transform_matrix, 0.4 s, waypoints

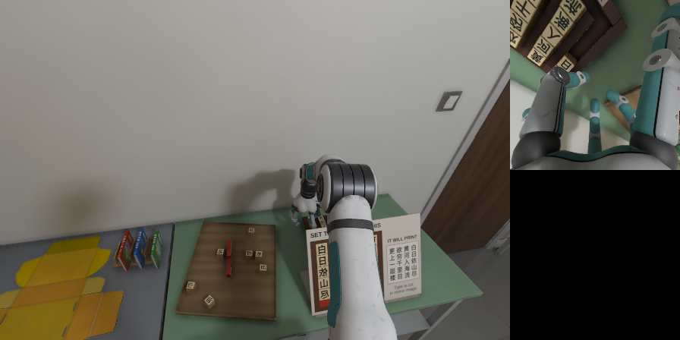R 685 -180 98, 1 -1 -100, 22 98 0, 39, tips 0 -28 147, 110 -36 132, 16 22 146, -16 22 146, -112 -37 130. Base. Camera 29 168 876, 80 -16 -58, -20 -98 0
matrix: -0.975 0.222 0.006 0.685 0.222 0.975 -0.006 -0.180 -0.007 -0.004 -1.000 0.098; gripper: 0.039; thumb: 0.000 -0.028 0.147; index: 0.110 -0.036 0.132; middle: 0.016 0.022 0.146; ring: -0.016 0.022 0.146; little: -0.112 -0.037 0.130
base: 0.000 0.000 0.000

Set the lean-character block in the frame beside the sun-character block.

matrix: -0.945 0.328 0.007 0.633 0.328 0.945 0.003 -0.041 -0.006 0.005 -1.000 0.099; gripper: 0.040; index: 0.113 -0.037 0.129; ring: -0.017 0.022 0.147
